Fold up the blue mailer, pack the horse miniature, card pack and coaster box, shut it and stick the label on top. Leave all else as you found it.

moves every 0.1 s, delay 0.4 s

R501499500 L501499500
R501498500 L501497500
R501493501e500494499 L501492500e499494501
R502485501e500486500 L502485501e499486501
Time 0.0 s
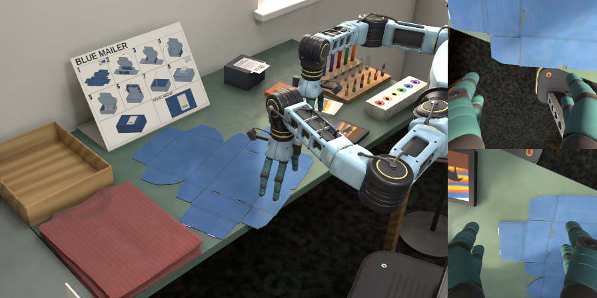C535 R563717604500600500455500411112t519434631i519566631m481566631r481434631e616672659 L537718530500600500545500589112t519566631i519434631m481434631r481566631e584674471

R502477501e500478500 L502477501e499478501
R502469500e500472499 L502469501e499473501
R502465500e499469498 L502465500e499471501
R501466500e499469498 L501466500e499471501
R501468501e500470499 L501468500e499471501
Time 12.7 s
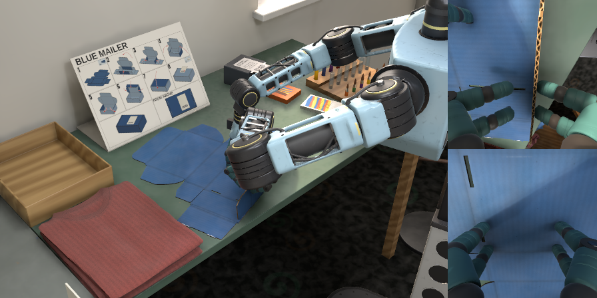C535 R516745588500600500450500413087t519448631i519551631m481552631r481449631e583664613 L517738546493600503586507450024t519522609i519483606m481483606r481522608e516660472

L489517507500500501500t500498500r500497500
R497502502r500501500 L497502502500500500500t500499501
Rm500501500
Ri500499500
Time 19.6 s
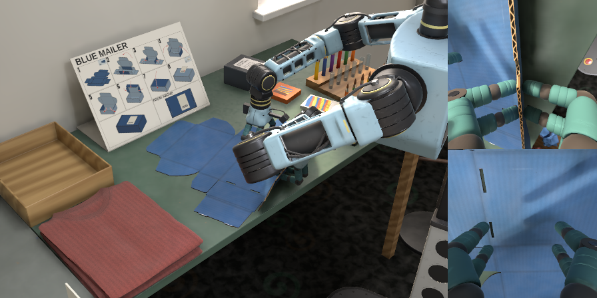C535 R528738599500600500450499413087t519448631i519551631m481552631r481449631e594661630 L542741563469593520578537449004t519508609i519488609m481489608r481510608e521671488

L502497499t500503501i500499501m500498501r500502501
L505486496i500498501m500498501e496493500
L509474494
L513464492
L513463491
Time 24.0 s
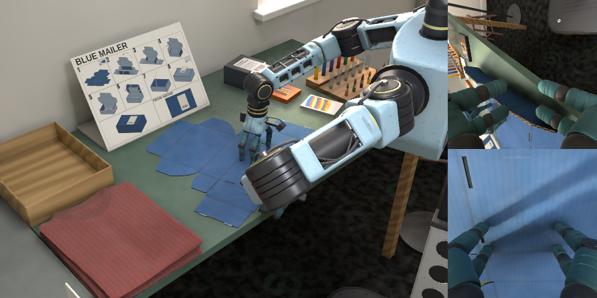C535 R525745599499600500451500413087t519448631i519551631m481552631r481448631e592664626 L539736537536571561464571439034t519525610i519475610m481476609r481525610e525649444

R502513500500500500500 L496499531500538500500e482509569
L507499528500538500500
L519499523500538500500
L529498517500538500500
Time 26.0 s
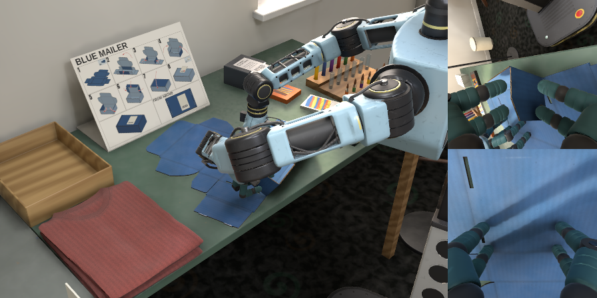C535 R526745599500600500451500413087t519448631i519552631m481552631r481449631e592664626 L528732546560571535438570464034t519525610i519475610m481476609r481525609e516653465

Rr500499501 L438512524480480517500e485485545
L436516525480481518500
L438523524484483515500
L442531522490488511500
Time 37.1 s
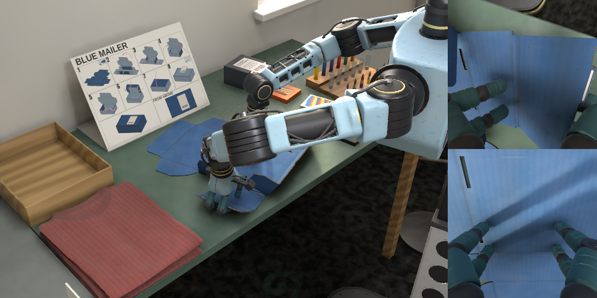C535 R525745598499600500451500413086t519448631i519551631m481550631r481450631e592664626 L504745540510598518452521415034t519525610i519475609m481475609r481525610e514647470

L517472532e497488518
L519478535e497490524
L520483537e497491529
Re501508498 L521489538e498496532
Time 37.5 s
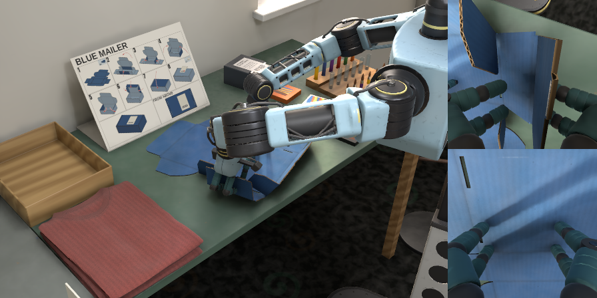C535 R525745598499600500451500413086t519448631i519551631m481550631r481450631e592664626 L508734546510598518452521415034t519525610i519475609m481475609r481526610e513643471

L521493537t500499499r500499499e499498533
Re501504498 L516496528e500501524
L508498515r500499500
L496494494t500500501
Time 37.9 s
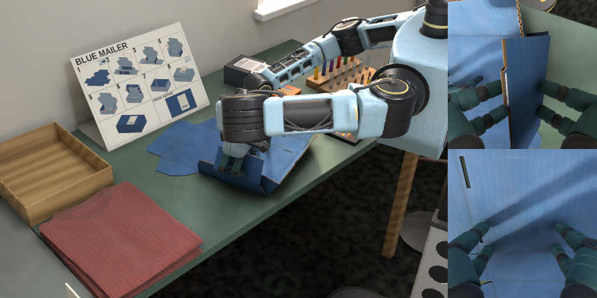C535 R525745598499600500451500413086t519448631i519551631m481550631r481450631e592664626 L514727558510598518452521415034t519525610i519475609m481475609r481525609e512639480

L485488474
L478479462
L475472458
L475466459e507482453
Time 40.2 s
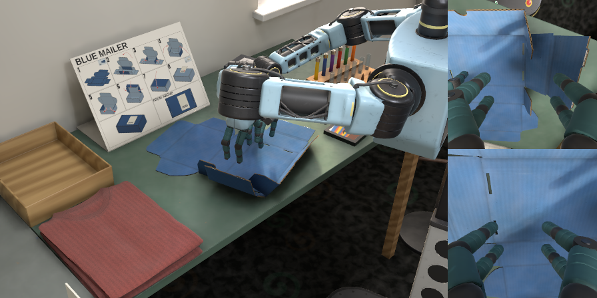C535 R532730600494599491451489414043t519466631i519525629m481528630r481472630e605658640 L516713561501600501451501413086t519550631i519449631m481449631r481551631e513630492

R562488493471500516500t500502497i500499497m500498497r500502497 L506559507e509534521
R560494489475500514500t500502498i500498498m500498498r500502498 L503557502
R556507485483500510500t500503498i500494497m500494497r500506497 L501549500
R550521481490500506500t500501500i500499499m500499499r500501499 L500540499
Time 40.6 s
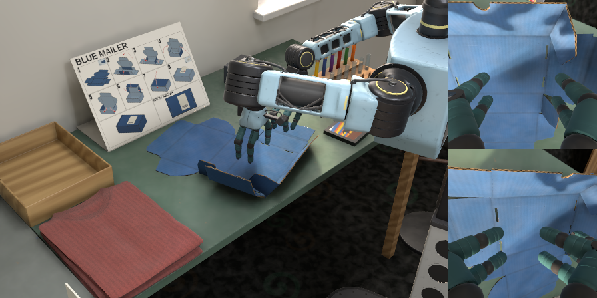C535 R548725599479591464455458421040t519472613i519528613m481528614r481472613e627658649 L522724571500600499451499413087t519551631i519448631m481448631r481551631e515636503

R537538483 L500527498
R523548488
R505538503m500501500e492514498
R491520517500499499500e488510500
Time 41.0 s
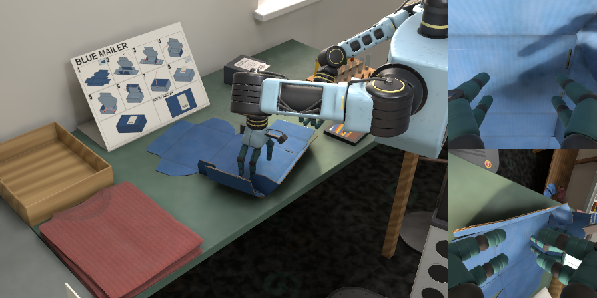C535 R565723596466574441464432436033t519475609i519525610m481525610r481475610e652655650 L524741574500600499451499413087t519551631i519448631m481448631r481551631e517646509

R478502527500491499500e480505503
R471494528501482500500e469510502
R466492523500473500500
R463493516500467500500 Lm500499501
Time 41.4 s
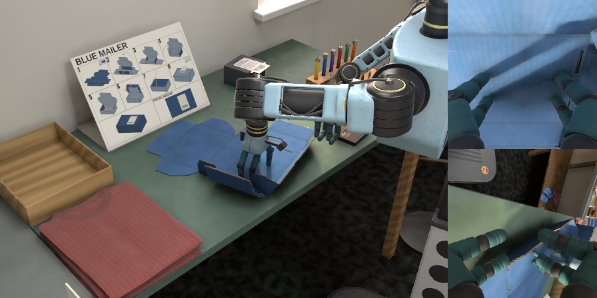C535 R575735592465570438466429439033t519475610i519525609m481525610r481475610e655657649 L524744574500600500451500413087t518552631i519448631m481449631r481552631e518649510

R464495506500464500500
R466497496500462500500 Lt500499501r500499501
R473498486501462500500
R481499478501461500500
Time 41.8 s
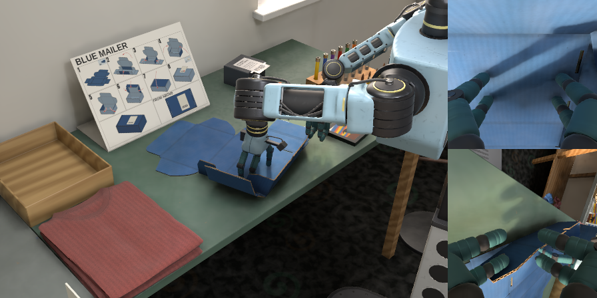C535 R568735600474571434474429434034t519475610i519525609m481525610r481475610e648660649 L524744574500600500451500413087t519552631i519449631m481449631r481552631e518649510

R491498471501461500500e444505480
R501498467501462500500e452502481 Lm500498501
R510500464501467500500
R515502465501473500500r500500499
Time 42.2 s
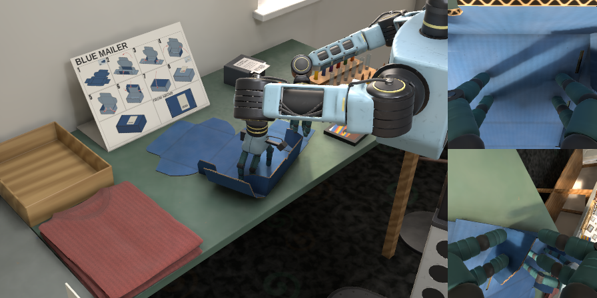C535 R559734601500570428501428430034t519475610i519525609m481525610r481475610e628666646 L524744574500600500451500413087t519552631i519449631m481449631r481552631e518649510

R513503473501482500500 Lm500498500
R507502486501491499500
R496500506500505499500
R488498523500517499500t500500499
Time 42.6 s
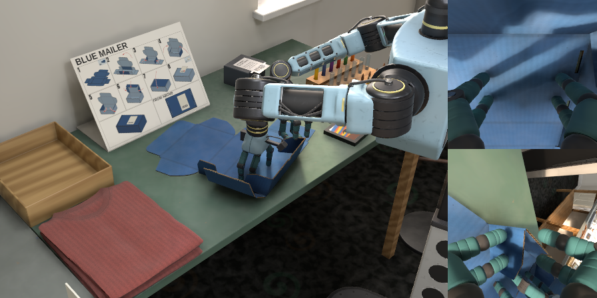C535 R558734592527570434528429436034t519475610i519525609m481525610r481475610e613668640 L524744574499600500451500413087t519552631i519449631m481449631r481552631e518649510

R486499535500528500500r500499501 Lt500499500
R489499539500535500500
R499498536500540500500e551490523
R509492531500542500500
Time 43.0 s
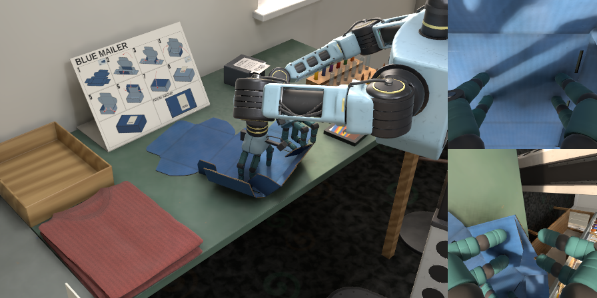C535 R561734586536571439536429440034t519475610i519525609m481525610r481476609e610669638 L524744574499600500451500413087t519552631i519448631m481449631r481551631e518649510

R514477523500537500500
R512465516501530500500 Li500500501
R497468518507524498500 Lm500498500
R479480525514521496500
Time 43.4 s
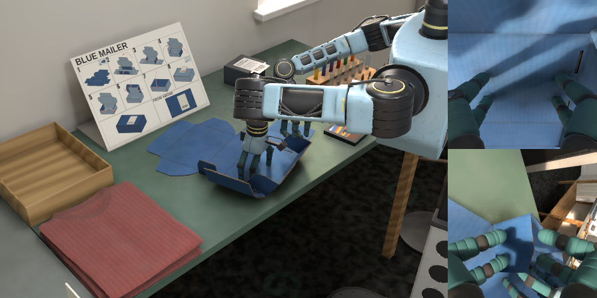C535 R557734597511571430511429430034t519475609i519525609m481525610r481475609e624666645 L524744574499600500451500413087t519551631i519448631m481449631r481551631e518649510

R463496533520520493500
R453506538523520492500
R448512541525520491500e456494495
R446516542525520492500e450496491
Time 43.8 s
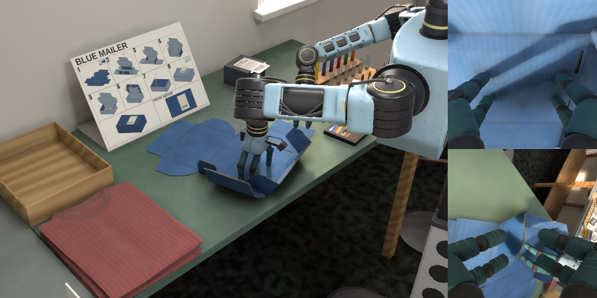C535 R560726603490572432490431428034t519475609i519525609m481525610r481475610e636661649 L524744574499600500451500413087t519552631i519448631m481449631r481552631e518649510

R449524540520516494500e451500487
R453532538514512497500 Lt500499501
R458542535506507500500
R463547531501504502500
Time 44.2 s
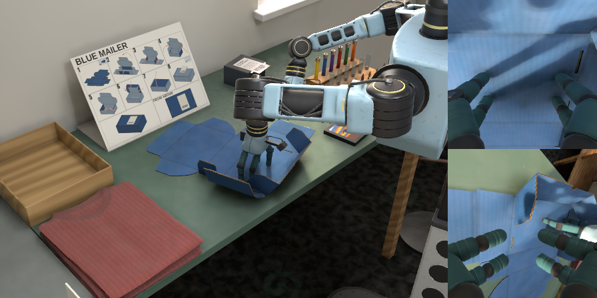C535 R548726614484586451469449420034t519475609i519525609m481525610r481475610e629658649 L524744574500600500451500413087t519552631i519448631m481449631r481551631e518649510

R474538522499502502500
R486525512
Li500501500
hold
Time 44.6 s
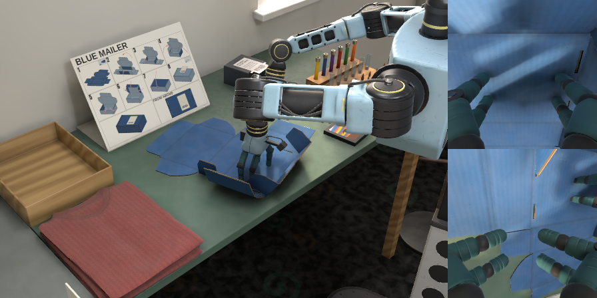C535 R533735626483593468455464418034t519475609i519525609m481525610r481475610e615660645 L524744574500600500451500413087t519551631i519448631m481449631r481551631e518649510

R499502500
hold
R499502499
R497508498500499500500
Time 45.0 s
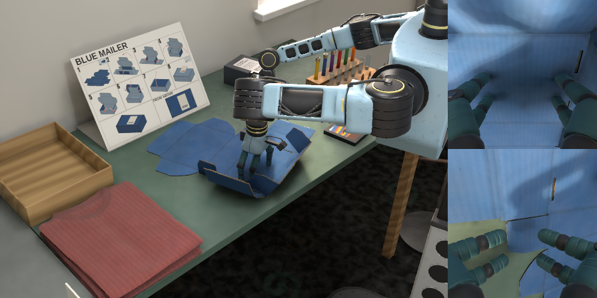C535 R527744632481592467454462420034t519475609i519525609m481525610r481475610e607665639 L524744574500600500451500413087t519551631i519448631m481449631r481551631e518649510

R495515497500499499500 Lt501499500
R492514492 Lr500500499
R491509489
R493497489 Lm500497500
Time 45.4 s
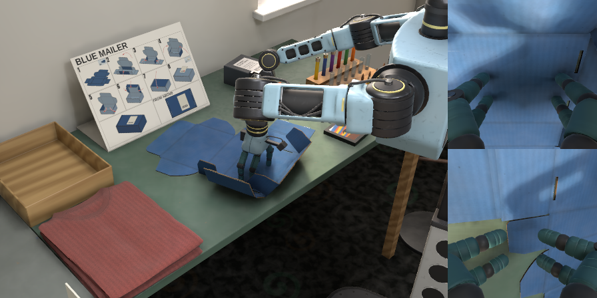C535 R527745632481593467454462420034t519475609i519525609m481525610r481475610e607665638 L524744574500600500451500413087t519552631i519448631m481449631r481551631e518649510

R494487491t500500501
R494480490 Lt500499501r500500501
R493476488500500500500r500501499 Lt500498501
R492475485502500499500 Li500500501
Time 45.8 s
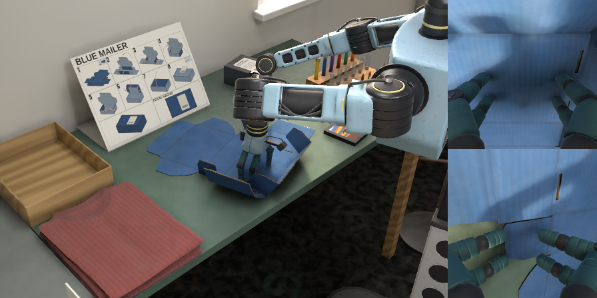C535 R525748630482593467454463419034t519475609i519525609m481525610r481475609e604667635 L524744574500600500450500413087t519552631i519448631m481449631r481552631e518649510

R490477482504500498500t500502498r500502498
R489480479506500497500e489486500 Lt500497501i500499501m500495500
R487483476507500496500t500502498r500502498
R486487474508500495500 Lm500496499
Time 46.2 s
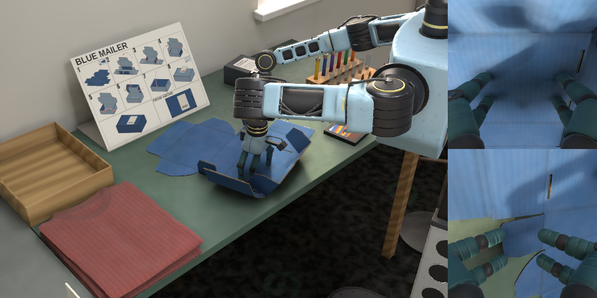C535 R524743630482593468454463419036t519473611i519525609m481525610r481473611e605665637 L524744574500600500451500413087t519553631i519449631m481450631r481552631e518649510

R486489475508500495500t500501500 Lt500496500
R493488487507500496500t500500501r500500501
R502486503t500499502r500499502 Lm500502500
R511494520 Lt499497501i500500501
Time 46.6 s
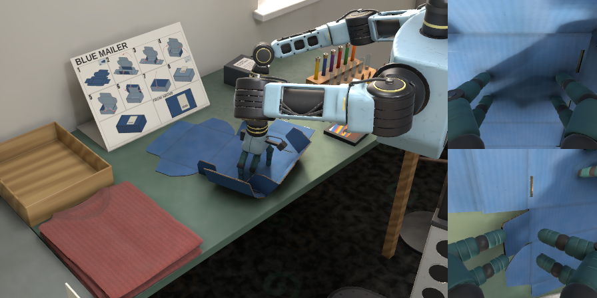C535 R522736626485595474453470417033t519476609i519525609m481525610r481476609e603661638 L524744574500600500451500413087t519553631i519449631m481448631r481552631e518649510

R518506530t500499501r500499501 L500512497m500503501
R517524530 Lt499498501
R513537523 Lr500502500
R505544510 Lm500501500
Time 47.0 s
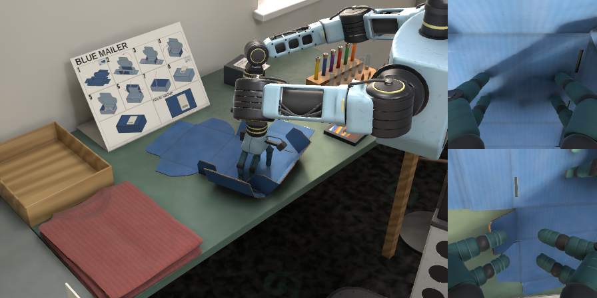C535 R519732621490598481452478415033t519476609i519525609m481525610r481476608e598657636 L524744574500600500451500413087t519551631i519448631m481445630r481550631e518649510

R498544497
R491528484497500502500e489513485 Lm500501500
R487509476492500505500 L500512497500500500500r500502500
R485489475489500507500
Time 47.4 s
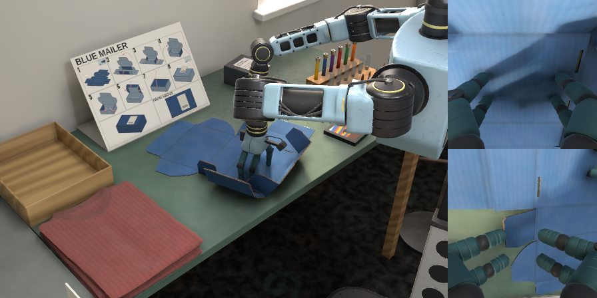C535 R524736629490598481452479415034t519475610i519525609m481525610r481475609e602659638 L524744574500600500451500413087t519551631i519448631m481448631r481551631e518649510

R486477475488500507500 Lm500502500
R485473475487500507500
R484475471487500507500
R482483468487500508500 Li500499500
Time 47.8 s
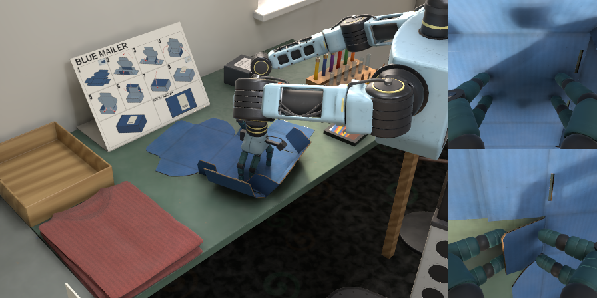C535 R523746627488597479453476415034t519475610i519525609m481525610r481475609e600664634 L524744574500600500451500413087t519552631i519448631m481448631r481551631e518649510

R480492465487500508500 Li500499500
R480503465486500508500 Li500499500
R481511467487500507500
R487512476490500506500
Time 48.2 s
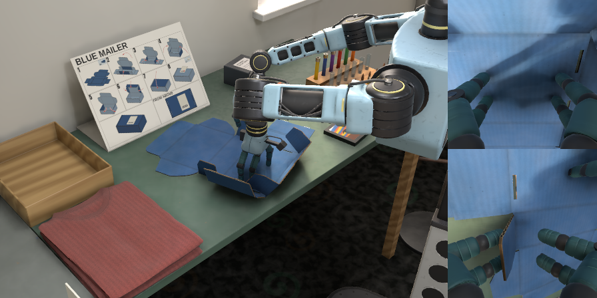C535 R519739619481592466455462419034t519475610i519525609m481525610r481475610e601664635 L524744574500600500451500413087t519552631i519449631m481449631r481551631e518649510

R494507488495500503500
R504492507503500499500e503491509 Lr500502501
R513476523510500495500 Lm500501501
R521466535513501493500
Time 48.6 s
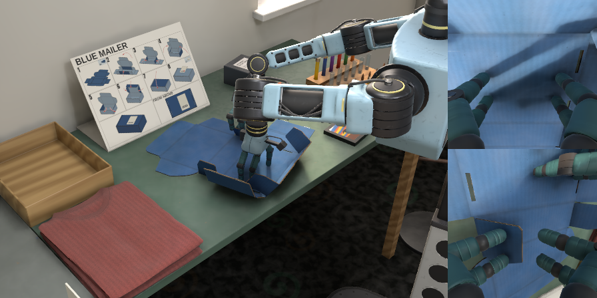C535 R513738608474585454459447426034t519475610i519525609m481525610r481475610e599667631 L524744574500600500451500413087t519552631i519449631m481449631r481551631e518649510

R528465539513501492500 Lt499497500
R537474538512500492500
R546486535512500492500 Lm500500501
R553496533511500492500
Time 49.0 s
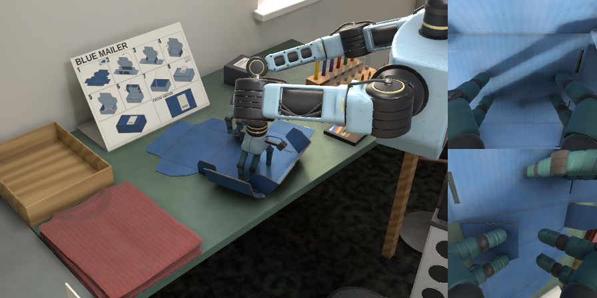C535 R512737608473584453459446426034t519475610i519525609m481525610r481475610e599667632 L524744574500600500451500413087t519552631i519449631m481449631r481551631e518649510

R557502532511500493500e541486524 Lr500503500
R559505532511500493500e541486521
R559508531510499493500
R556516527505499496500 Lt500498501
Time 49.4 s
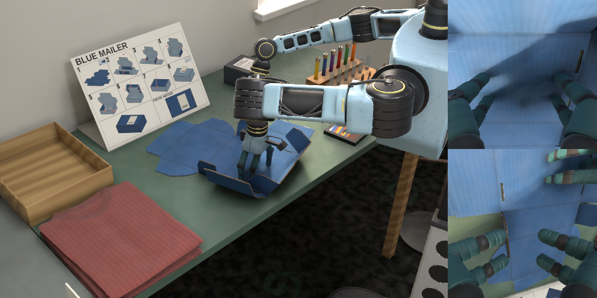C535 R522728619480592465455460420034t519475610i519525609m481525610r481475610e607659641 L524744574499600500451500413086t518551631i519449631m481449631r481551631e518649510

R552526523499500499500
R547538519493500503500 Lt501498501m500499500
R542545515489500505500
R530536510490500505500
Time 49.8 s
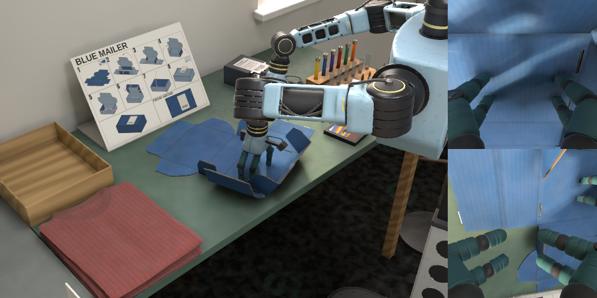C535 R540729629485596476453472416034t519475610i519525609m481525610r481475610e620655648 L524744574499600501451500413086t518551631i519449631m481449631r481552631e518648510

R518522506 Lr500502499
Li500498500
Lr500501499
Lm500498500r500499500
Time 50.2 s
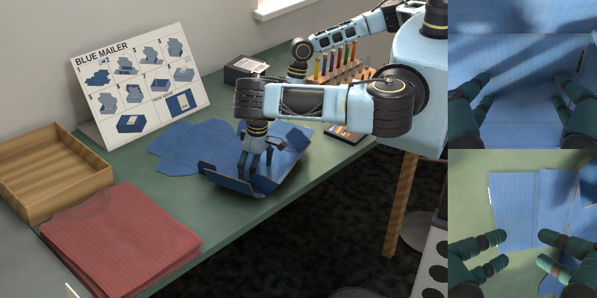C535 R555739636484595473454469417034t519475610i519525609m481525610r481475610e633657650 L524744574499600500451500413086t518551631i519449631m481449631r481552631e518649510

hold
Lt501499500
hold
R498500499 Lr500499500
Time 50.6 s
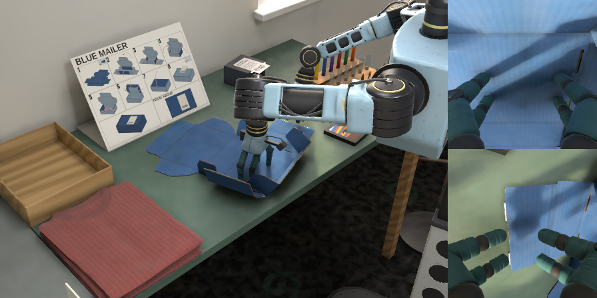C535 R559744637481593467455463419034t519475610i519525609m481525610r481475610e637658650 L524744574500600500450500413086t518551631i519449631m481449631r481553631e518649510

R497501499
Lt501500501
hold
Lr500498500
hold
Lr500499500
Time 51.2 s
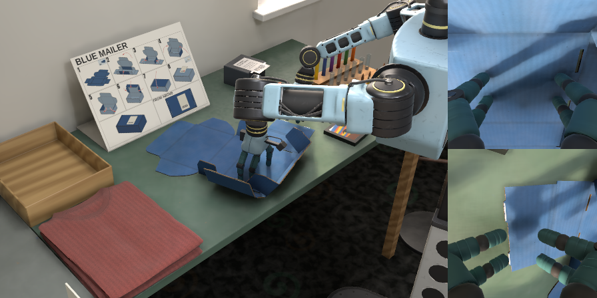C535 R559744637481593468455463419034t519475610i519525609m481525610r481475610e637658650 L524744574500600500450500413086t519551631i519448631m481449631r481553631e518649510

hold
R499504499 Lt500501501
R498512497500499499500
R495516494
R492513488 Li500498500m500497500
R492503487 Lt501501500
R494492489
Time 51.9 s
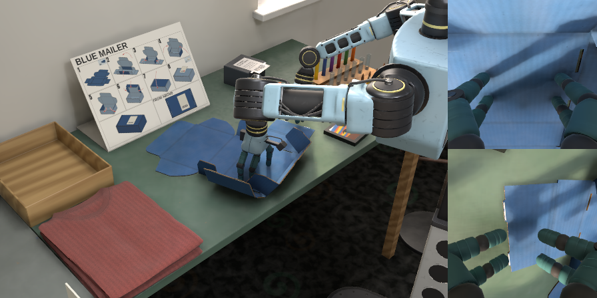C535 R559745637481593468455463419034t519475610i519525609m481525610r481475610e636659650 L524744574500600500450500413086t519551631i519449631m481449631r481551631e518649510

R495484491 Li500497500
R494480491e500489504
R493477489e500489504
R492477486501500499500r500502498 Li500496500m500495500
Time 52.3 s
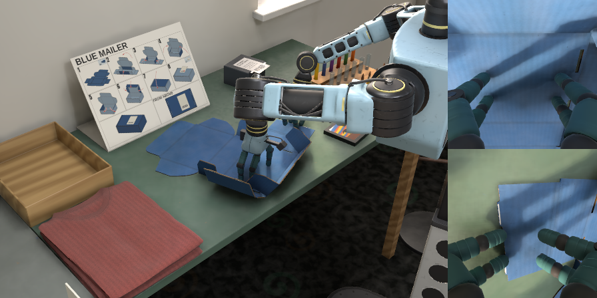C535 R557748635483593468455463419034t519475610i519525609m481525610r481474610e634661649 L524744574500600500450500413086t518551631i519449631m481449631r481551631e518649510

R491479484503500498500t500502498
R489481481505499497500r500503498 Li500495500
R488484478507499496500t500502498r500503498 Lt501500500m500495500
R486487476508499496500t500502499 Lm500494500
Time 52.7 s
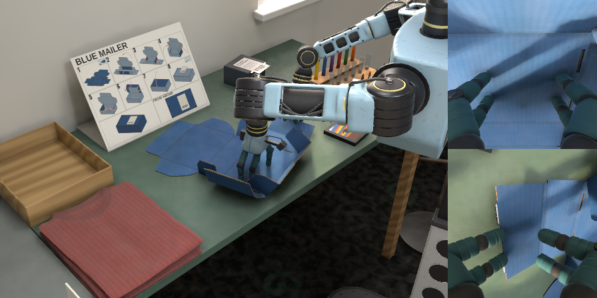C535 R557742634483593468455464419035t519474611i519525609m481525610r481473611e634658650 L524744575500600500450500413086t519552631i519450631m481450631r481551631e518649510

R486490475507500496500
R486493476507500496500
R491492485t500500501r500500501 Li500496500
R500488500503499498500t500499502
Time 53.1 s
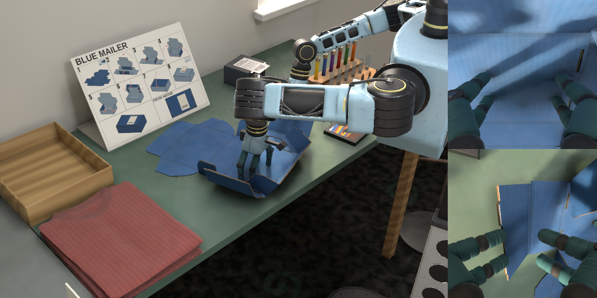C535 R555735630486596474454471416033t519476608i519525609m481525610r481475609e633655651 L524744574500600500450500413086t519551631i519449631m481449631r481551631e518649510

R509491518 Lt501502501
R516500530t500499501r500499501
R518516533 Lm500496499
R516532529 Li500498499
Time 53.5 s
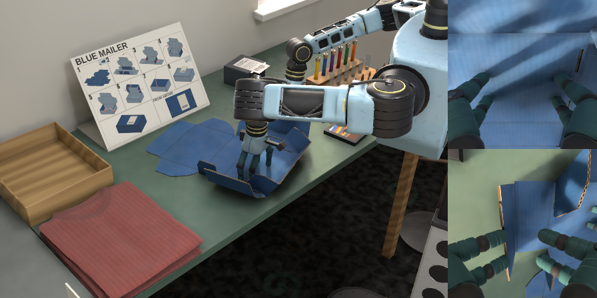C535 R551732624490598481453479415033t519476608i519525609m481525610r481476608e627655650 L524744574500600500450500413087t519550631i519448631m481448631r481551631e518649510

R510542517 Lt500503500m500496499
R502546503
R494540487e483515493 Lm500499500
R485526473 Lm500501500
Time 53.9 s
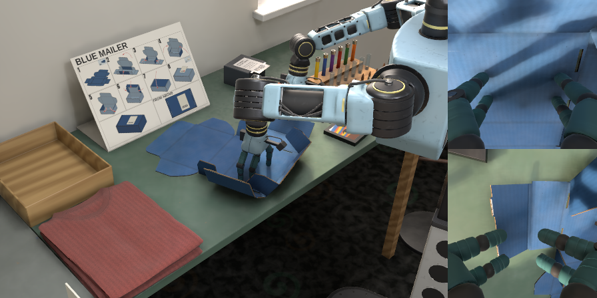C535 R556734633490598482453479414034t519475610i519525609m481525610r481476609e632654651 L524744574500600500450500413087t519551631i519448631m481446631r481551631e518649510

R480508466
R480491465
R483477469 Lt501501500m500502500
R486468474
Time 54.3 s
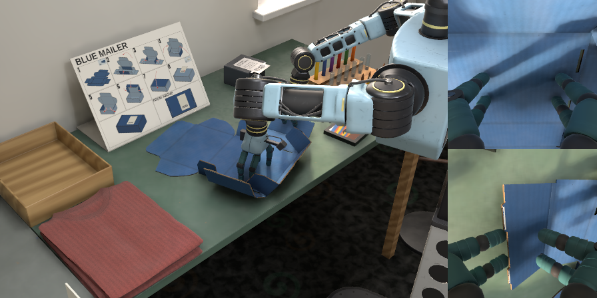C535 R557746634491598481453479414034t519475610i519525609m481525610r481475609e631658650 L524744574500600499451500413088t518552631i519448631m481445631r481551631e518649510

R487464476 Lm500503501r500500501
R487464476 Li500497501m500503501
R485467473 Lm500503501
R483470470 Lm500504501
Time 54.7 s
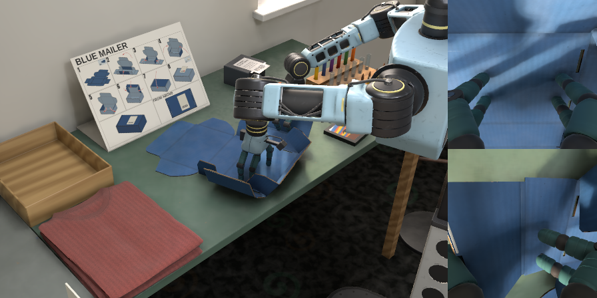C535 R551744624490598482453480414034t519475610i519525609m481525610r481475610e625659648 L524744575500600499450500413088t518552631i519448631m481446630r481552631e518649510

R481475467
R480480465e476495493
R479485463
R479490461t500501499 Lt501500500m500504500
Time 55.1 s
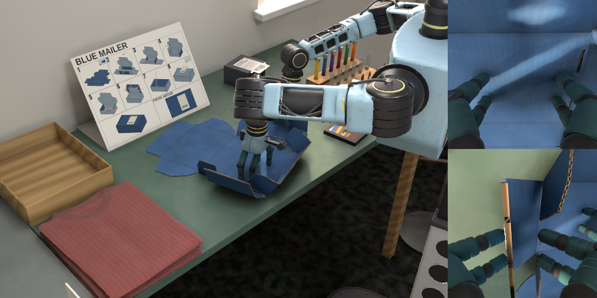C535 R547733617490598482453480414034t519475610i519525609m481525610r481475610e622657649 L524744575500600500450500413088t519552631i519449631m481447631r481552631e518649510

R482495466
R487498477r500501499
R498496496 Lm500503501
R509491517t500500501 Lm500502501
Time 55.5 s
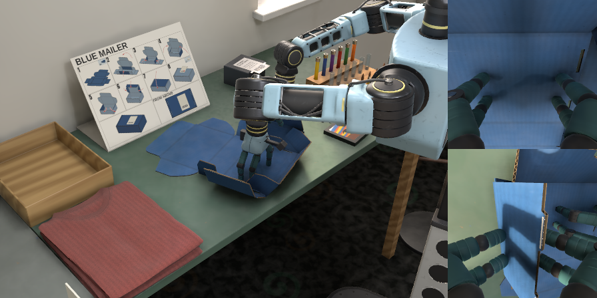C535 R542727606490598482453480414034t519475610i519525609m481525610r481475610e615655647 L524744575500600500450500413088t519552631i519449631m481448631r481552631e518649510

R519483534r500501500
R523476542 Lt500500501m500501501
R524469543
R522464541r500499500
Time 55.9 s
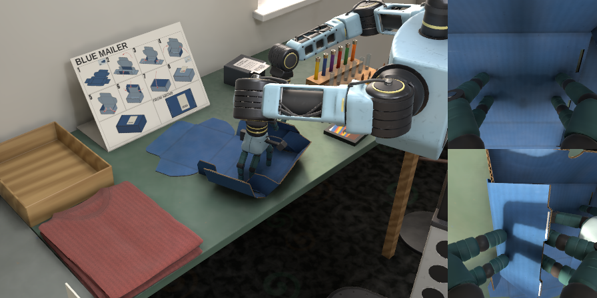C535 R538725600490598482453480414033t519475609i519525609m481525610r481475609e609656644 L524744574500600500450500413088t519552631i519448631m481450631r481551631e518649510

R518467534e528481511
R512477522
Li500499500r500499500
Lt500496501i500506501m500507501r500493501
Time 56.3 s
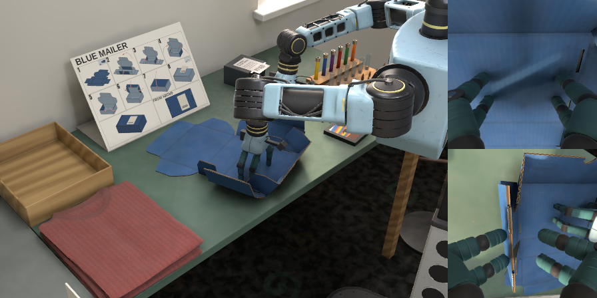C535 R545718612490598482453479414034t519475610i519525609m481525610r481476609e619652649 L524744574500600500450500413088t519552631i519448631m481450631r481551631e518649510

Lt500492501i500512501m500512501r500487501
R499500500 Li500513501m500513501r500486501
Lr500487501
R488503501i500498499m500498499r500502499 Li500511501m500511501r500489501
